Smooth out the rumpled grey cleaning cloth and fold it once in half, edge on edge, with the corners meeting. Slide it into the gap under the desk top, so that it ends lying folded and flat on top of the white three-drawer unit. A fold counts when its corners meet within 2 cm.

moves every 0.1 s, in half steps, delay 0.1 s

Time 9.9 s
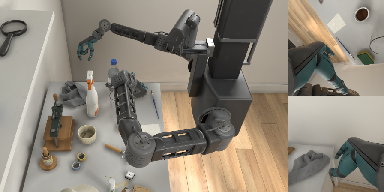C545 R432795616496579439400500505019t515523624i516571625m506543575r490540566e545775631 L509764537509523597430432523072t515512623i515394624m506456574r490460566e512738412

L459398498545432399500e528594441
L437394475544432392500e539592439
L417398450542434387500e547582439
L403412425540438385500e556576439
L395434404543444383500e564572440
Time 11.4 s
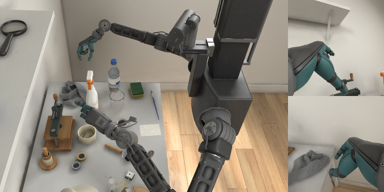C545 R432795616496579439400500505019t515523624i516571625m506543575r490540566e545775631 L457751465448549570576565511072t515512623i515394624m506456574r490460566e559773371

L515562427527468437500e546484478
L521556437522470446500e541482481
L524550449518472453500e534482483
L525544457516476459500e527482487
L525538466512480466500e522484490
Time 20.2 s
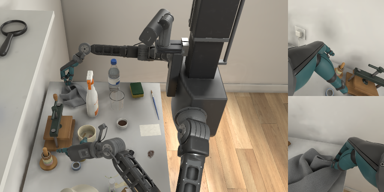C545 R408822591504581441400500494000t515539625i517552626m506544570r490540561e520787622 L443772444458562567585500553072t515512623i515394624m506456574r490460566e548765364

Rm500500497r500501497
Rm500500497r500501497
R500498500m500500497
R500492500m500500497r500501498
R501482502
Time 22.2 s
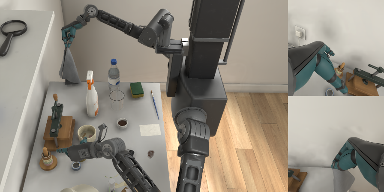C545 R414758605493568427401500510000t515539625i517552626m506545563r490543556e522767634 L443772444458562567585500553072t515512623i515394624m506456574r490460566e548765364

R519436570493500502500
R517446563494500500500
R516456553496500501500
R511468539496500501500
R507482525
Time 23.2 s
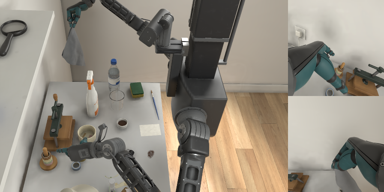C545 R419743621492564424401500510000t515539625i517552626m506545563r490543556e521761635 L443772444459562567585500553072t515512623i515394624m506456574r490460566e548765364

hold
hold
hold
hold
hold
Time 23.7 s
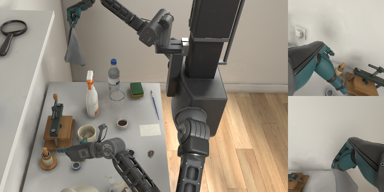C545 R419743621492564424401500510000t515539625i517552626m506545563r490543556e521761635 L443772444458562567585500553072t515512623i515394624m506456574r490460566e548765364

hold
hold
hold
hold
hold
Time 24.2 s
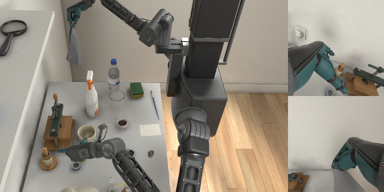C545 R419743621492564424401500510000t515539625i517552626m506545563r490543556e521761635 L443772444458562567585500553072t515512623i515394624m506456574r490460566e548765364

hold
hold
hold
hold
hold
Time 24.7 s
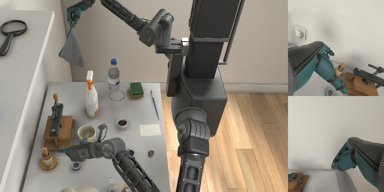C545 R419743621492564424401500510000t515539625i517552626m506545563r490543556e521761635 L443772444458562567585500553072t515512623i515394624m506456574r490460566e548765364

hold
hold
hold
hold
hold
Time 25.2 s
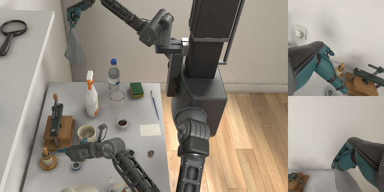C545 R419743621492564424401500510000t515539625i517552626m506545563r490543556e521761635 L443772444458562567585500553072t515512623i515394624m506456574r490460566e548765364

hold
hold
hold
hold
hold
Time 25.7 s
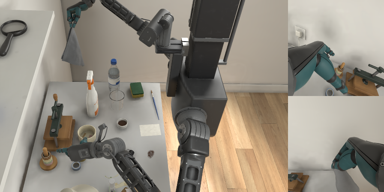C545 R419743621492564424401500510000t515539625i517552626m506545563r490543556e521761635 L443772444458562567585500553072t515512623i515394624m506456574r490460566e548765364

hold
hold
hold
hold
hold
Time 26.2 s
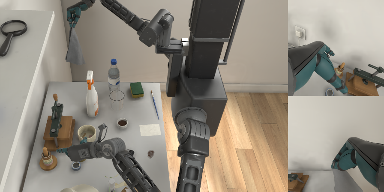C545 R419743621492564424401500510000t515539625i517552626m506545563r490543556e521761635 L443772444458562567585500553072t515512623i515394624m506456574r490460566e548765364

hold
hold
hold
hold
hold
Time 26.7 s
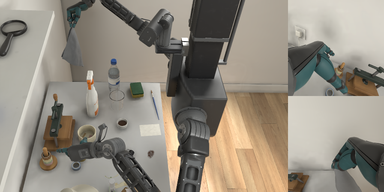C545 R419743621492564424401500510000t515539625i517552626m506545563r490543556e521761635 L443772444458562567585500553072t515512623i515394624m506456574r490460566e548765364

B498500500
B492500500
B483500500
B474500500
B466500500
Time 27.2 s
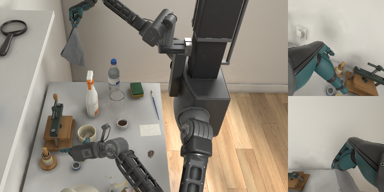C545 R425743621492564424401500510000t515539625i517552626m506545563r490543556e527761636 L449771444459562567585500553072t515512623i515394624m506456574r490460566e555765364

B459500500
B452500500
B446500500
B441500500
B436499500
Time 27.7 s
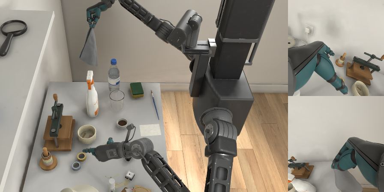C545 R452743622492564424401500510000t515539625i517552626m506545563r490543556e554760636 L475772445459562567585500553072t515512623i515394624m506456574r490460566e581765365

B432499500
B430500500
B429500499
B429500499
B430500500
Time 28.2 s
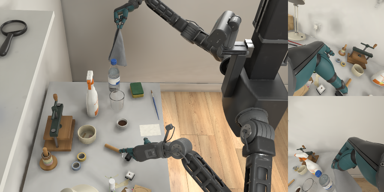C545 R490743624492564424401500511000t515539625i517552626m506545563r490543556e592761638 L513772447459562567585500553072t515512623i515394624m506456574r490460566e618765367

B432499500
B434499500
B438500500
B444500500
B450500500
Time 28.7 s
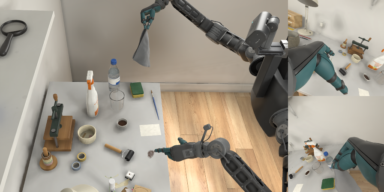C545 R524743625492564424401500511000t515539625i517552626m506545563r490543556e626761639 L548772448459562567585500553072t515512623i515394624m506456574r490460566e653765368

B456500500
B463499500
B472499500
B480500500
B488501500
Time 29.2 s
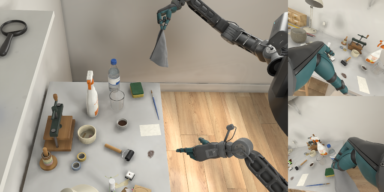C545 R542743626492564424401500511000t515539625i517552626m506545563r490543556e644761640 L566772449459562567585500553072t515512623i515394624m506456574r490460566e671765369

hold
hold
R498498501
hold
hold
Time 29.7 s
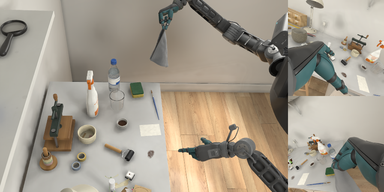C545 R543743626492564424401500511000t515539625i517552626m506545563r490543556e645761640 L566772449459562567585500553072t515512623i515394624m506456574r490460566e672765369

hold
hold
R499500489 L495502503500502500500t500492502i500507502
R499500477 L491502503500504500500t500488501i500511501
R497500460500498500500 L483504508500508500500t500488501i500513501
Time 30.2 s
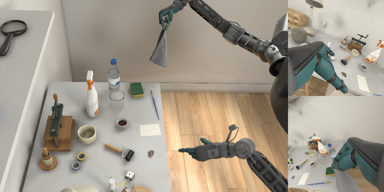C545 R543743623492564424401500511000t515539625i517552626m506545563r490543556e645761640 L566772449460562568586500551061t515505625i515402626m506456574r490460566e671766369

R496500443 L476506512502512501500t500489500i500512500
R495500425500498500500 L470508516502514501500t500489500i500512500
R495500417500496500500 L466510517502516501500t500489500i500512500
R495500413 L463510518502518501500t500489500i500512500
R495498411498498501500 L463510518502518501500t500490500i500505500
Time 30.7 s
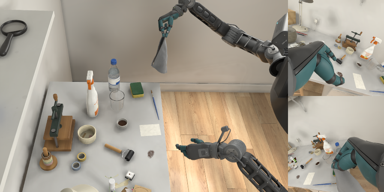C545 R542743604494564424400500508000t515539625i517552626m506545563r490543556e643764638 L558774453469561573592499539034t515488625i515421625m506456574r490460566e664773373

R495498411499496502500 L463510518502516501500t500491500i500505500
R495498413500496500500 L463510518502516501500t500499499i500505499
R495498413 L463510518502518501500t501488498i502518497m500500498r500499498
R495500413500498500500 L463510518502518501500t500497499i500504499m501500500r500499500
R495500411500496500500 L464510516502516501500t501485498i501511498m500500498r500500498
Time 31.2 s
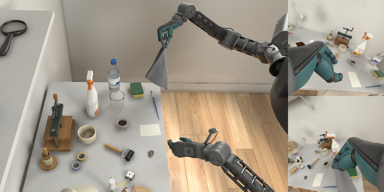C545 R540743580496564424400500505000t515539625i517552626m506545563r490543556e637767633 L549777458482559579597499523014t516475623i517435624m506457573r490459565e654778379

R495498413500496500500e471502477 L464512516502516501500t499504501i498492502m500500501r500500501
R495498413499496502500 L463510518502516501500
R495498413 L463510518500516500500m500500502
R495500411500498500500 L463510518500518500500i500497500
R495500411500496500500 L463510518502518501500
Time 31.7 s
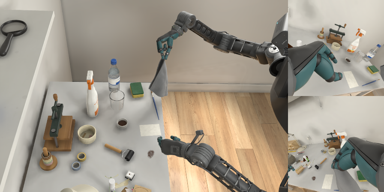C545 R538743556498565424400500502000t515539625i517552626m506545563r490543556e628768625 L539780463494558581600499508022t515479624i515428626m506457574r490459566e644781387

R495500413 L463512518502516501500
R495498413500498500500 L463512518502516501500
R495498413500496500500 L463510518502516501500
R495498413 L463510518501516502500
R495500411498498501500 L463510518501518502500
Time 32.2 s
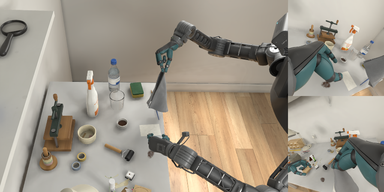C545 R537743533501565424400500499000t515539625i517552626m506545563r490543556e618768613 L530782468507557582600500492022t515479624i515427625m506457574r490459566e633782398

R496500413499498502500 L465512519500518500500
R496500422500496500500 L468508518500514500500
R497498434 L473508515502512501500
R497500453 L480506511502508501500
R498500470 L489504507500506500500
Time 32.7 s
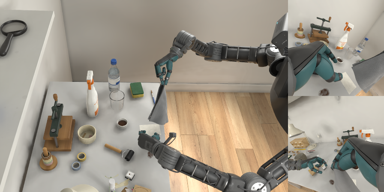C545 R536743513503564424400500497000t515539625i517552626m506545563r490543556e612767602 L522785472518556581598500479022t515479624i515427625m506457574r490459566e623779409

R500500485 L494500505
hold
R500500500 L500502500
hold
hold
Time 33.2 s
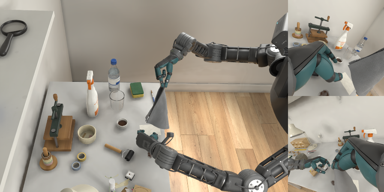C545 R536743512503564423400500497000t515539625i517552626m506545563r490543556e611767600 L522785473519556581597500477022t515479624i515427625m506457574r490459566e622779410

hold
L498500499
hold
hold
hold
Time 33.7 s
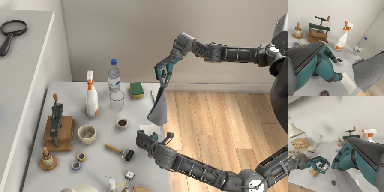C545 R536743512503564423400500497000t515539625i517552626m506545563r490543556e611767600 L521785473519556581597500477022t515479624i515427625m506457574r490459566e622779410

hold
hold
hold
hold
hold
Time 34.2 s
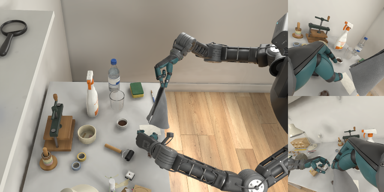C545 R536743512503564423400500497000t515539625i517552626m506545563r490543556e611767600 L521785473519556581597500477022t515479624i515427625m506457574r490459566e622779410

hold
hold
hold
hold
hold
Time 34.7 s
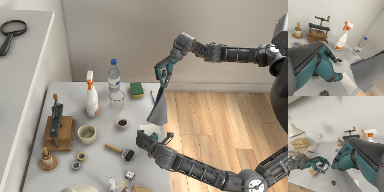C545 R536743512503564423400500497000t515539625i517552626m506545563r490543556e611767600 L521785473519556581597500477022t515479624i515427625m506457574r490459566e622779410

hold
hold
hold
hold
hold
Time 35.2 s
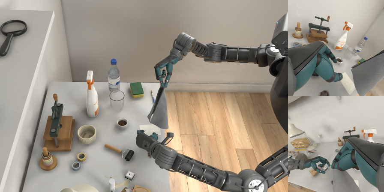C545 R536743512503564423400500497000t515539625i517552626m506545563r490543556e611767600 L521785473519556581597500477022t515479624i515427625m506457574r490459566e622779410

hold
hold
hold
hold
hold
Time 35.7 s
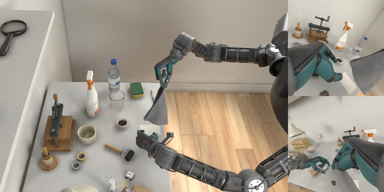C545 R536743512503564423400500497000t515539625i517552626m506545563r490543556e611767600 L521785473519556581597500477022t515479624i515427625m506457574r490459566e622779410

hold
hold
hold
hold
hold
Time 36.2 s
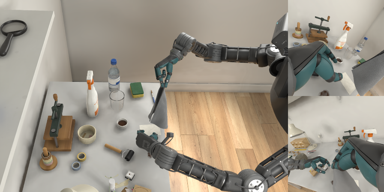C545 R536743512503564423400500497000t515539625i517552626m506545563r490543556e611767600 L521785473519556581597500477022t515479624i515427625m506457574r490459566e622779410

hold
hold
hold
hold
hold
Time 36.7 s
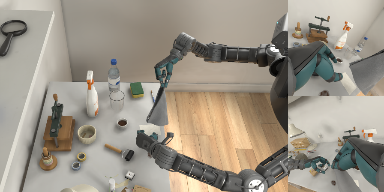C545 R536743512503564423400500497000t515539625i517552626m506545563r490543556e611767600 L521785473519556581597500477022t515479624i515427625m506457574r490459566e622779410

hold
hold
hold
hold
hold
